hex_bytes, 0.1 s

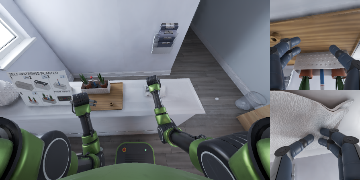R 142 751 514, -23 93 28, -96 -17 -21, 9, tips 0 -10 143, 12 19 147, -12 13 146. L -350 674 336, 7 94 33, -98 0 21, 60, tips 0 39 145, 12 -38 147, -12 -38 147. Base. Head 0 56. Camera 771, 0 83 56, 100 0 0

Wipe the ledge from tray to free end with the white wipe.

8236E47C2800800800E8A800800800800800800800800800800800800800800800863800800800800800800800800800800800800800800
